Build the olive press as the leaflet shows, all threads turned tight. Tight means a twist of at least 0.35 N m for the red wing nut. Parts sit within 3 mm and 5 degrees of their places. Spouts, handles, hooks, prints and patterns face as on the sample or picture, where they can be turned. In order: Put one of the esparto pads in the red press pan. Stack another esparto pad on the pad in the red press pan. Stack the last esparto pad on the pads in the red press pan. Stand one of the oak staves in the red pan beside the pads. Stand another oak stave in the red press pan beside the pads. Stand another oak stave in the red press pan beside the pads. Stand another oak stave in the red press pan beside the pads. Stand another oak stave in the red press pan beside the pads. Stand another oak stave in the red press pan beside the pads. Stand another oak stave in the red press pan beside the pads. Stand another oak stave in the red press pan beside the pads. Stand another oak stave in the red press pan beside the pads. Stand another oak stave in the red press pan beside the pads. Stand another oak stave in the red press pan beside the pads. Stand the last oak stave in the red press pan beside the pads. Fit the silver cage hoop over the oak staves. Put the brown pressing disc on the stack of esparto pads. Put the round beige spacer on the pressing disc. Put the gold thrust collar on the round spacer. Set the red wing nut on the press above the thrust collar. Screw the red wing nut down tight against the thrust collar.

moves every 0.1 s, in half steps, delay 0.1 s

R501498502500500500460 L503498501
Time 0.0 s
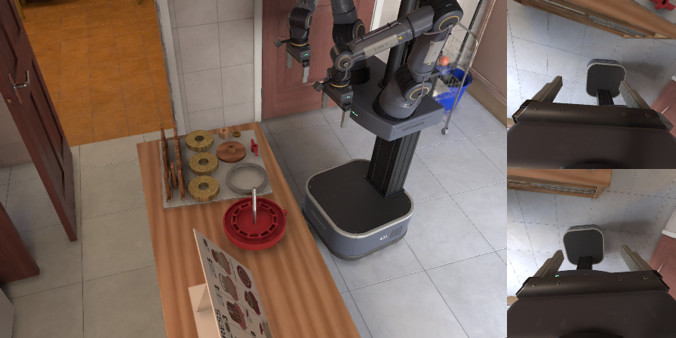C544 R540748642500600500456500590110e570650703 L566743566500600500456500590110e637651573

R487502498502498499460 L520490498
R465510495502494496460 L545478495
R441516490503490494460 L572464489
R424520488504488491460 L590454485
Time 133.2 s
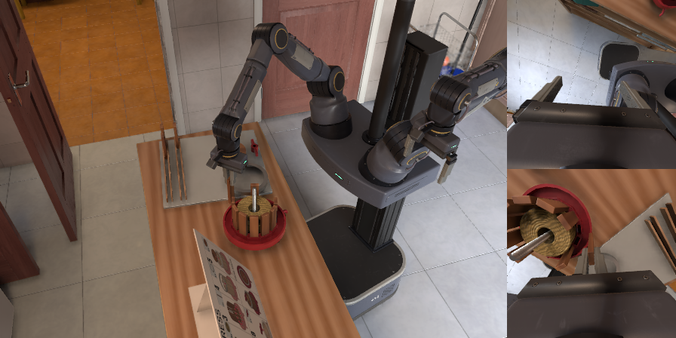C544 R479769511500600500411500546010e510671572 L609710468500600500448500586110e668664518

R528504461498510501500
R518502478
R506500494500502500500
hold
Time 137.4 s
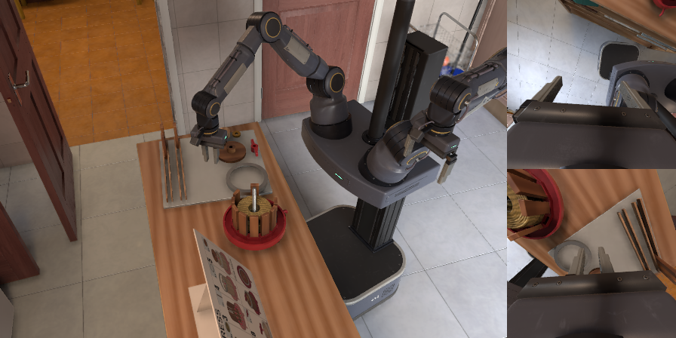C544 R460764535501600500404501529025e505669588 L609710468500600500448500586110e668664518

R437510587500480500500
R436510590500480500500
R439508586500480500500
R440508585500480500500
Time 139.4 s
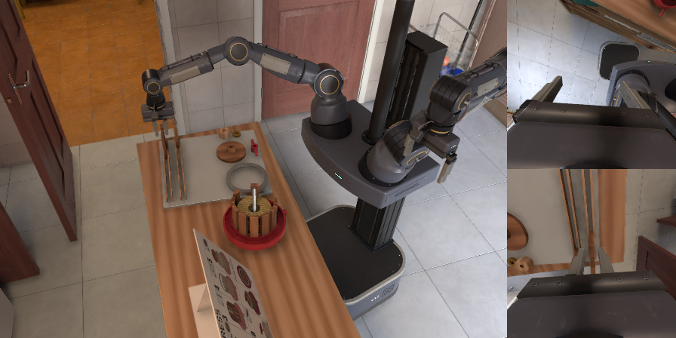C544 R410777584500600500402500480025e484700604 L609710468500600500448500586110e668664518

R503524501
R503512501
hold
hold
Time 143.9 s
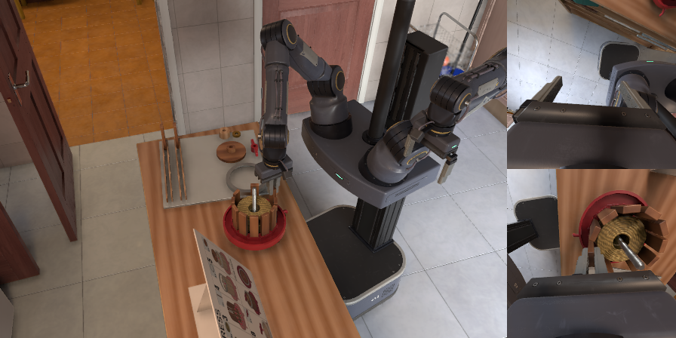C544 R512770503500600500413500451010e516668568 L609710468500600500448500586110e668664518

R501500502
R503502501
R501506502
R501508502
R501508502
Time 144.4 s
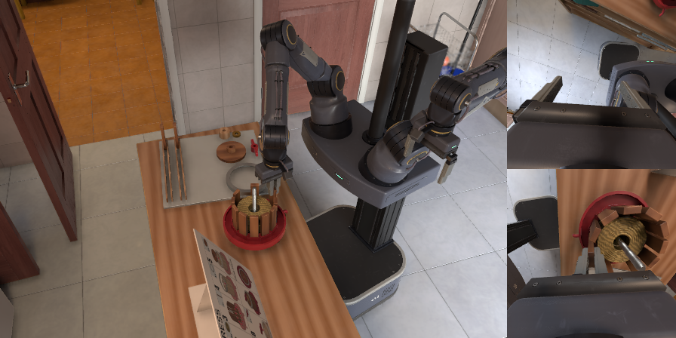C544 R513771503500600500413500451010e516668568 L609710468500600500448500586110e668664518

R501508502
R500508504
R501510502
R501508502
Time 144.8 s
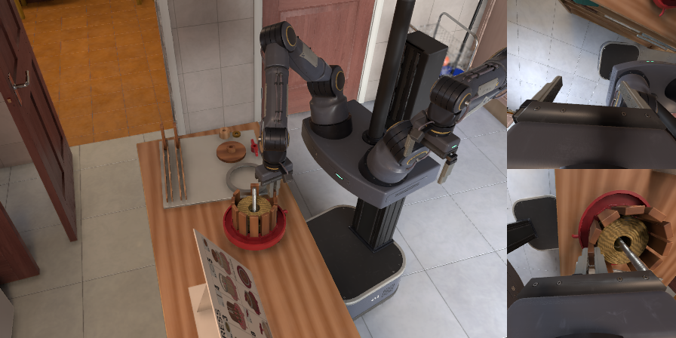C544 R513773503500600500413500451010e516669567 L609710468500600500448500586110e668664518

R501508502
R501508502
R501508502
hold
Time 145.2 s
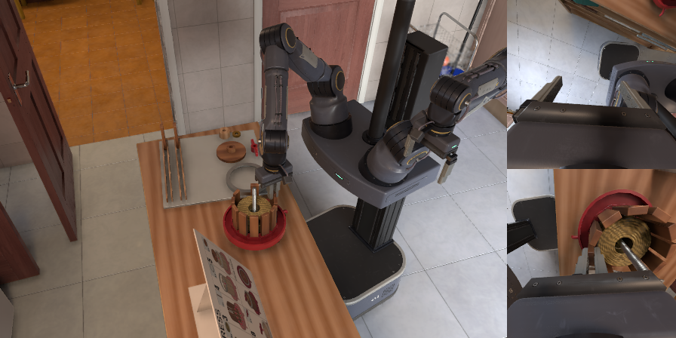C544 R513775503500600500413500451010e516670566 L609710468500600500448500586110e668664518

hold
hold
R501500502500500500511
hold
hold
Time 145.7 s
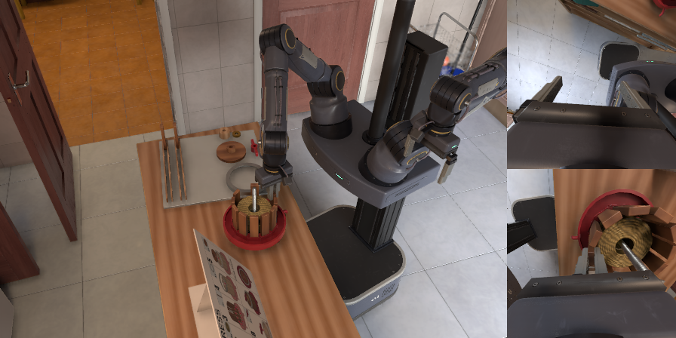C544 R513776503500600500413500451010e515670565 L609710468500600500448500586110e668664518

hold
hold
hold
hold
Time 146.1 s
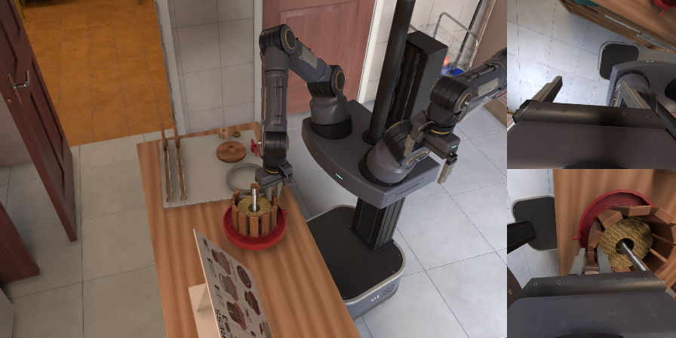C544 R513776502500600500413500451021e515671565 L609710468500600500448500586110e668664518

R500498504
R500482504
R499452503
R487442517500502500504
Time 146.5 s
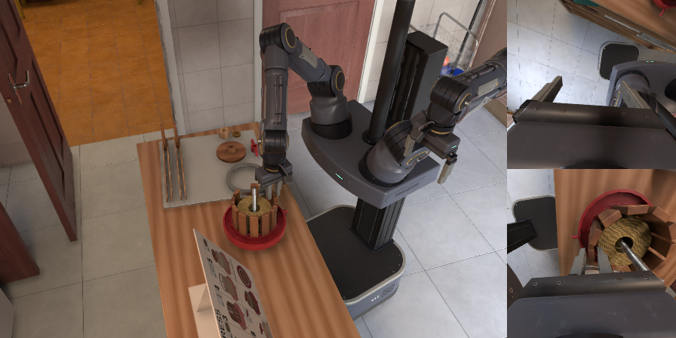C544 R513773503500600500413500451021e516670566 L609710468500600500448500586110e668664518

R460454544500504500500
R438478568500506500500
R426494580500506500500
R423504583500508500500
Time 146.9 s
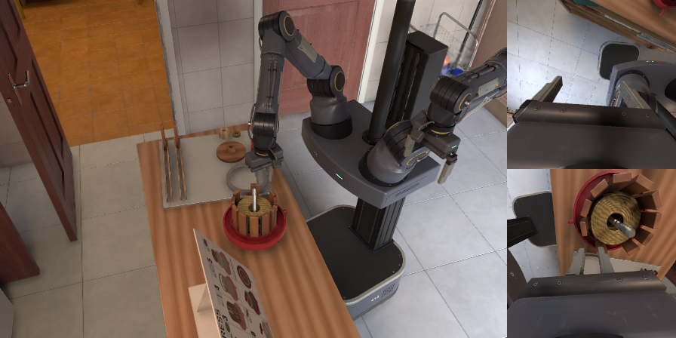C544 R503765513500600500411500454025e515665576 L609710468500600500448500586110e668664518

R424506581500508500500
R424506581500508500500
R424506581500506500500
R427506581500506500500
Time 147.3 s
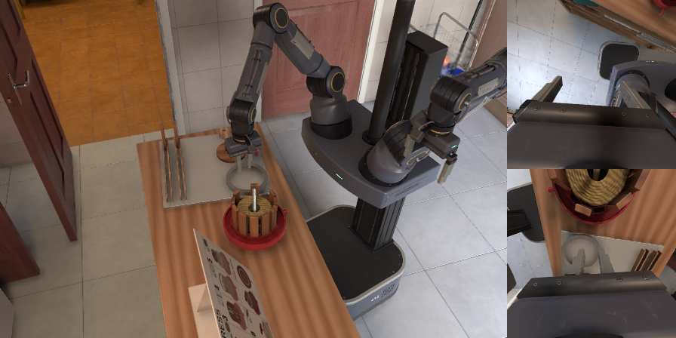C544 R487767530500600500409500459025e511664589 L609710468500600500448500586110e668664518

R425506582500508500500
R426506580500508500500
R422506582501508502500
R424506581501506502500
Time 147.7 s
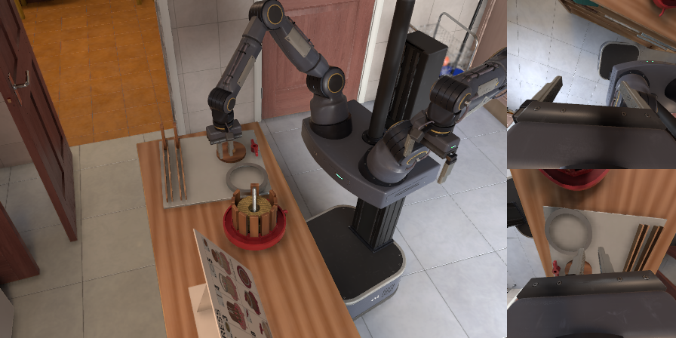C544 R471768547501600500407500464025e508665599 L609710468500600500448500586110e668664518

R424506581500506500500
R425506582500508500500
R423506583500508500500
R426506580501506502500
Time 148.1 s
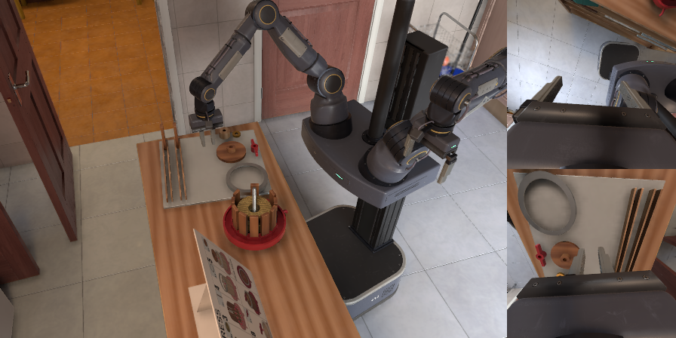C544 R454770564501600500405501469025e505668606 L609710468500600500448500586110e668664518

R426506580501506502500
R424504581501508502500
R422504582498508501500
R426508580498508501500
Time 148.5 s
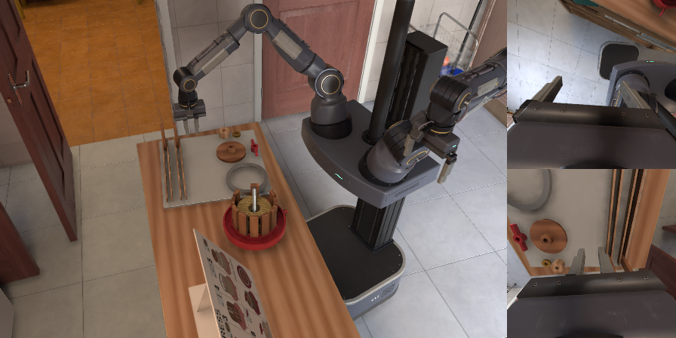C544 R438771581500600500403500474025e500674611 L609710468500600500448500586110e668664518

R424510581500508500500
R434512570501506502500
R449514555501504502500
R468512537
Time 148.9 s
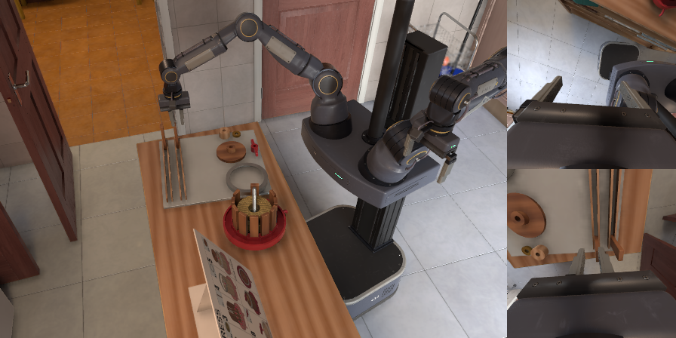C544 R423774597500600500402500479025e493683616 L609710468500600500448500586110e668664518

hold
R499498503
hold
hold
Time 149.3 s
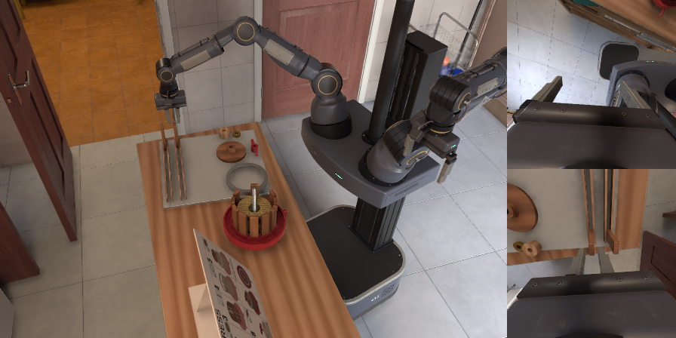C544 R420775601500600500402500479025e491687616 L609710468500600500448500586110e668664518

hold
hold
R503498498
hold
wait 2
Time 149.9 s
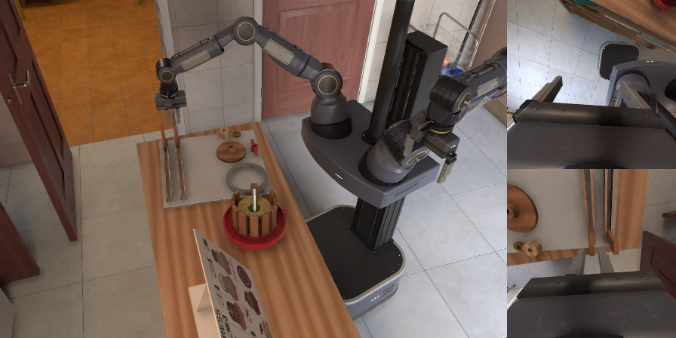C544 R420775600500600500402500479025e491687616 L609710468500600500448500586110e668664518

R503514501500502500500
R502530499
R502536499500502500500
R501528502
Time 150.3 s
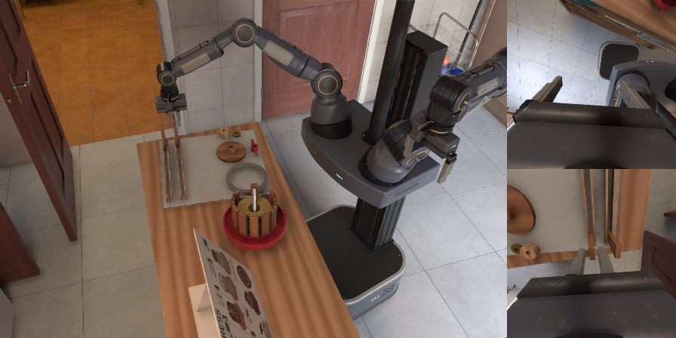C544 R420779600500600500402500480025e490688616 L609710468500600500448500586110e668664518

R503518501
R503506501
R503500501
hold
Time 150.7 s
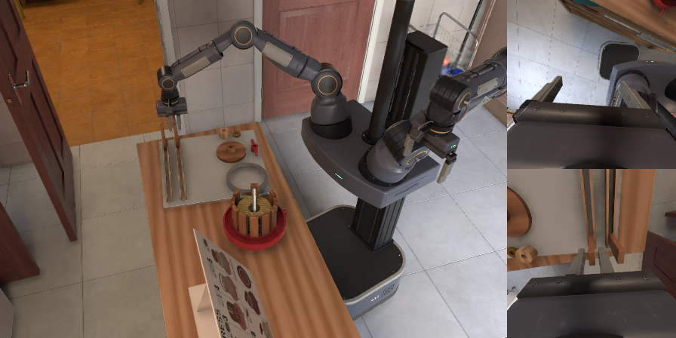C544 R420783600500600500402500481025e489690616 L609710468500600500448500586110e668664518

R503498501500502500475
hold
hold
hold
hold
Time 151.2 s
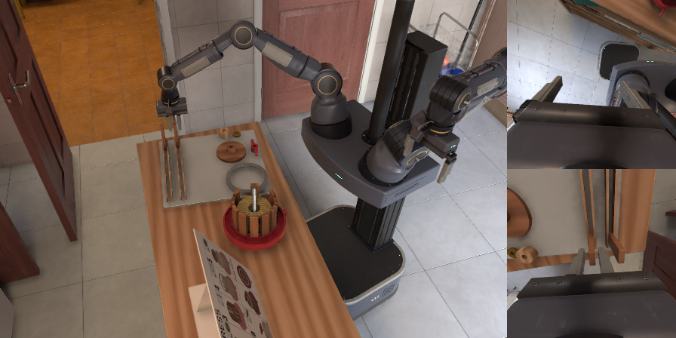C544 R420783600500600500402500482021e489690616 L609710468500600500448500586110e668664518

hold
hold
hold
R501472502
R502444499
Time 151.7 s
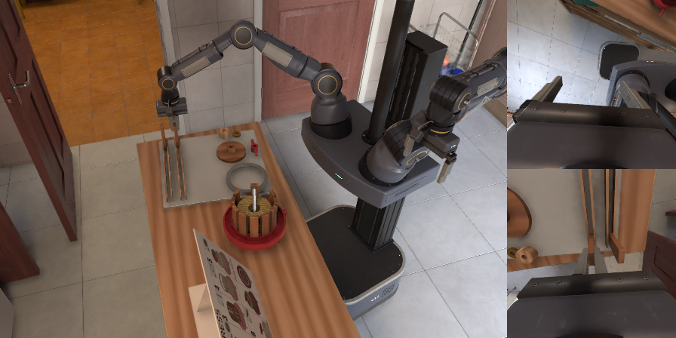C544 R420783600500600500402500482010e489690616 L609710468500600500448500586110e668664518

R506428494
R514434485500506500500
R535456457500520500500
R559482429500532500500
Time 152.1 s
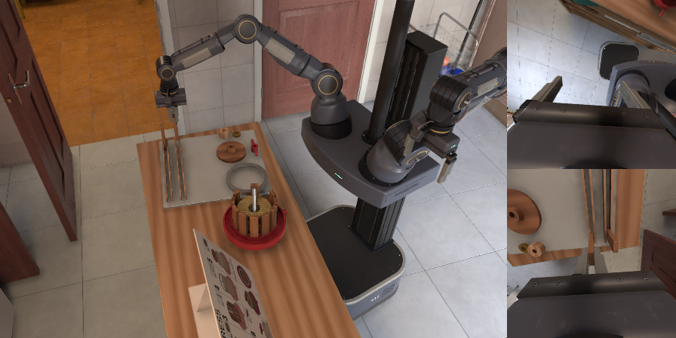C544 R421770599500600500401500483010e492684616 L609710468500600500448500586110e668664518

R570494413500536500500
R574494411500538500500
R574496411500538500500
R571496415500538500500
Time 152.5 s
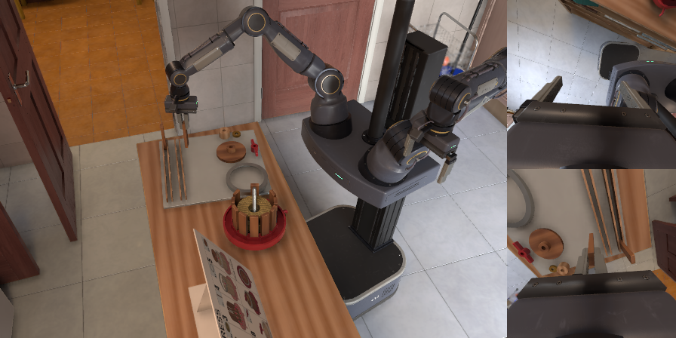C544 R434768582500600500400500509010e499674609 L609710468500600500448500586110e668664518

R570496413499540498500
R571496415499540498500
R572498412500540500500
R572498412500538500500e521486460
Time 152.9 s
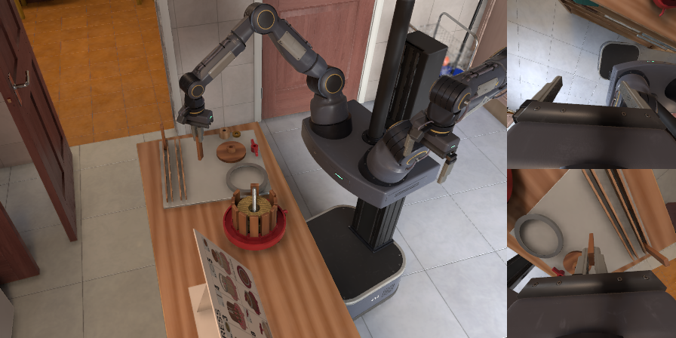C544 R449768563500600500407500537010e504668601 L609710468500600500448500586110e668664518

R570498413500538500500
R571496415500538500500
R571498415498538501500
R572498412497540499500
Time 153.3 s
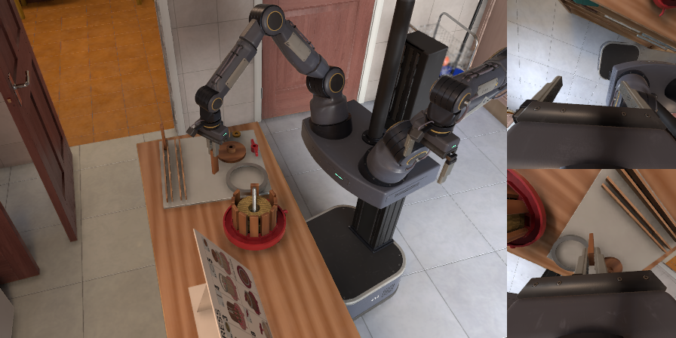C544 R464767544500600501421499561010e509666591 L609710468500600500448500586110e668664518

R572498412499540498500
R570498413500538500500
R564504422500532500500
R552506431500524500500
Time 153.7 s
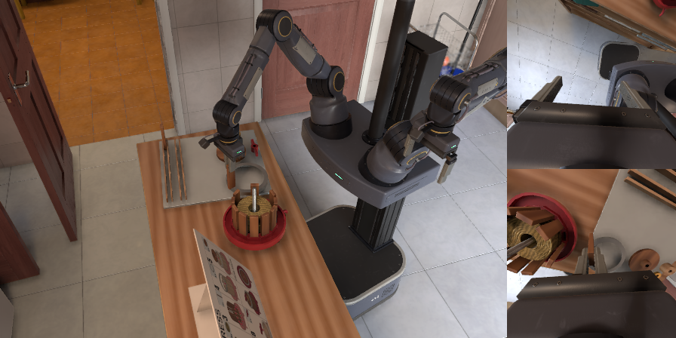C544 R479767525500600500442500581010e515665579 L609710468500600500448500586110e668664518

R542510441499514498500
R530510455
R517508477498502501500
hold
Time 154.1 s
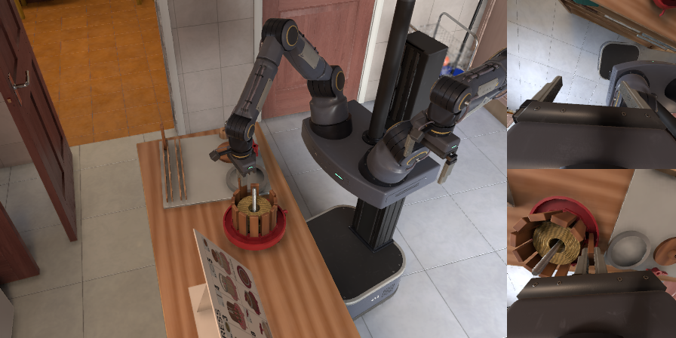C544 R488770512501600501451500587010e518667569 L609710468500600500448500586110e668664518

hold
hold
hold
hold
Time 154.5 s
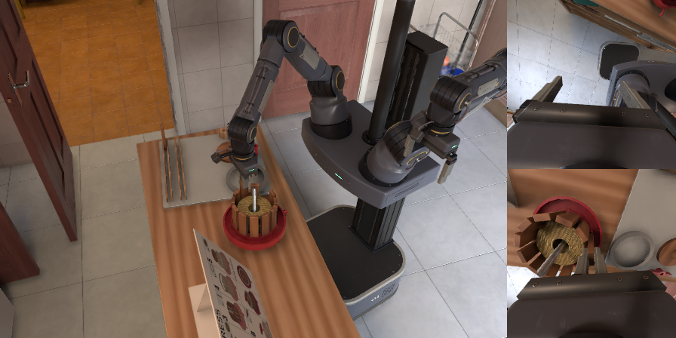C544 R489770511500600500452500588010e518667568 L609710468500600500448500586110e668664518

R500498504
hold
hold
R499498503
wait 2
R502498499
R502498496
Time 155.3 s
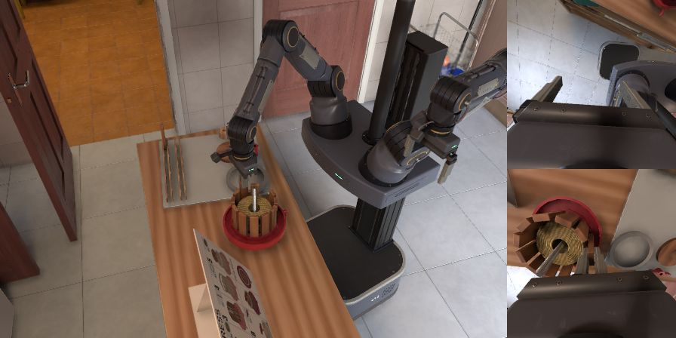C544 R488770511500600500452500588010e518667569 L609710468500600500448500586110e668664518

R503500494
R502506496
R503508501
R501510502
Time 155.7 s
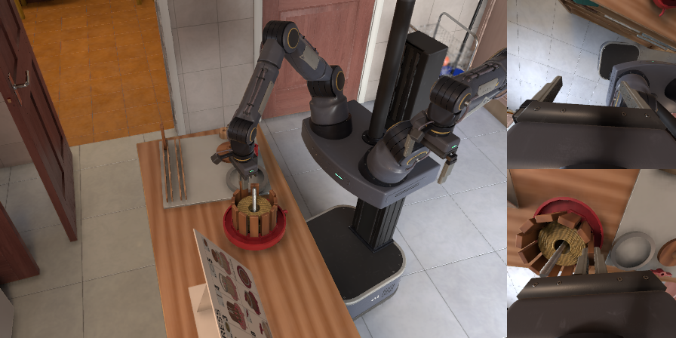C544 R489771510500600500452500588010e518668567 L609710468500600500448500586110e668664518

R499510503
R499510503
R500510504
R502510503
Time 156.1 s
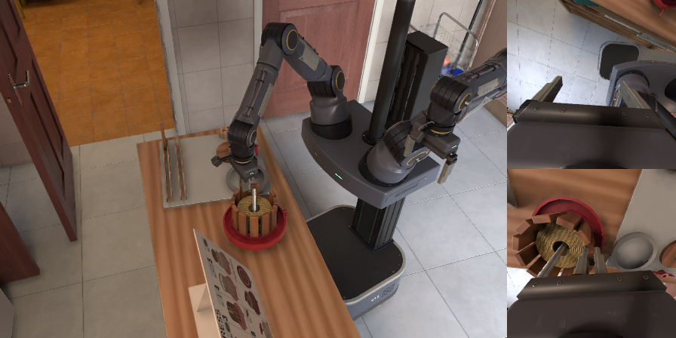C544 R489773510500600500452500588010e517669567 L609710468500600500448500586110e668664518

R499508503
R499508503
R499508503
hold
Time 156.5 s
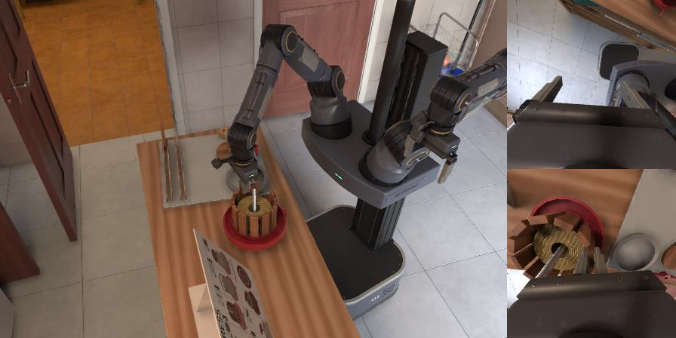C544 R489775510500600500452500588010e517669566 L609710468500600500448500586110e668664518

hold
hold
R501498502500500500511
hold
hold
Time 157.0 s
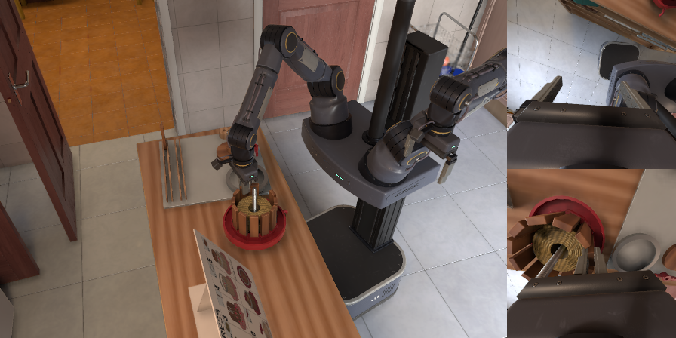C544 R489776510500600500452500588010e517670566 L609710468500600500448500586110e668664518

hold
R502486503
R502458503
R497430506500498500500
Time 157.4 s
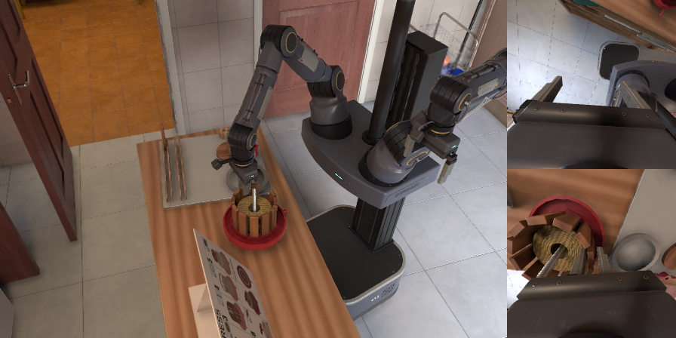C544 R489775510500600500452500588021e517669566 L609710468500600500448500586110e668664518

R488414516500494500500
R472418532500488500500
R451444556500478500500
R437466571500472500500
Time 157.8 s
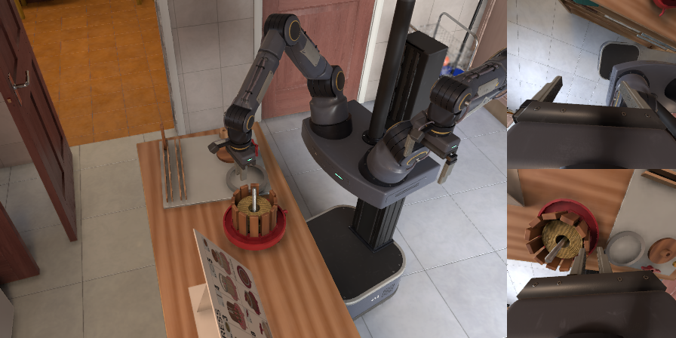C544 R486759513500600500448500585021e519663574 L610710468500600500448500586110e668664518

R429474578500468500500
R429480578500468500500
R429490580500468500500
R429500580500468500504
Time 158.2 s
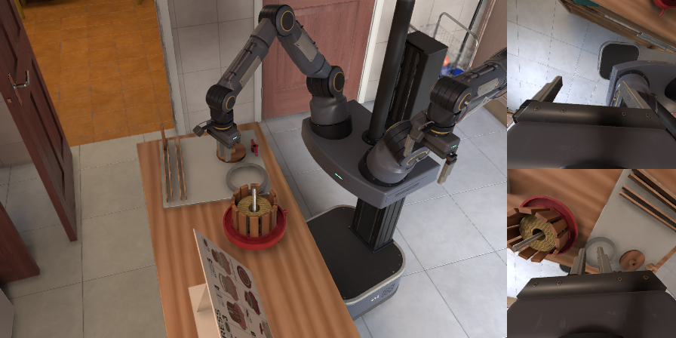C544 R471753528500600500430500572021e515662585 L609710468500600500448500586110e668664518

R430506579501468502500
R429512578501468502500
R429518578500468500500
R429524578500468500500
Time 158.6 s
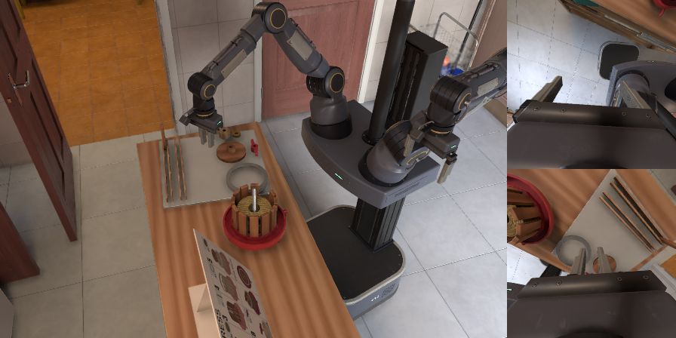C544 R456754545500600500415500553021e510665594 L609710468500600500448500586110e668664518

R431528577500468500500
R431528577501468502500
R431528577501468502500
R433528576500470500500
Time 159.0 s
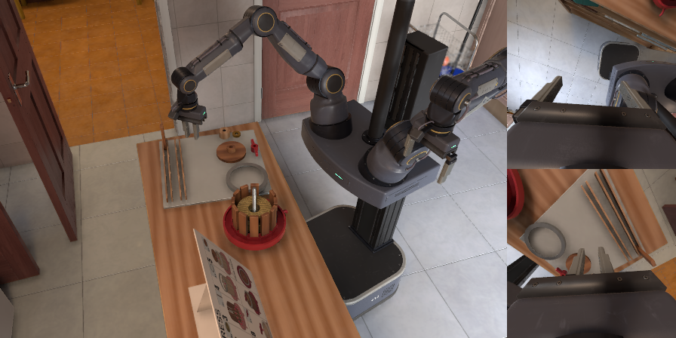C544 R441760562501600500405500532025e502671600 L609710468500600500448500586110e668664518

R433530576500470500500
R433528576499468503500
R431528577499468503500
R433528576500470500500
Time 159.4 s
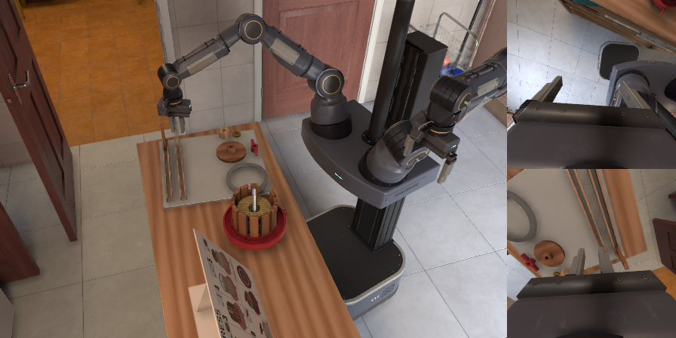C544 R426767578500600500400500509025e494680605 L609710468500600500448500586110e668664518

R430530575500468500500
R439528567501472502500
R454522552501478502500
R470514536501484502500
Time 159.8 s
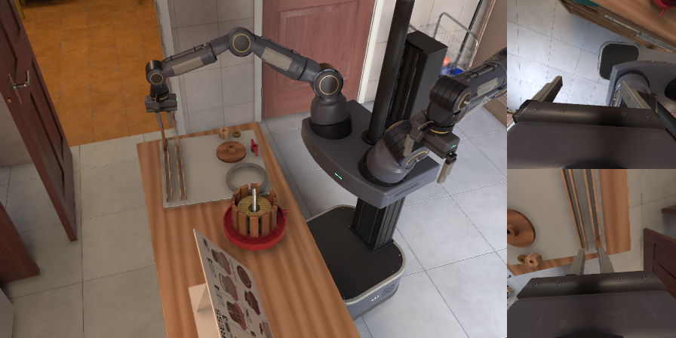C544 R412773593501600500401501487025e486695609 L609710468500600500448500586110e668664518

R487506517
hold
hold
hold
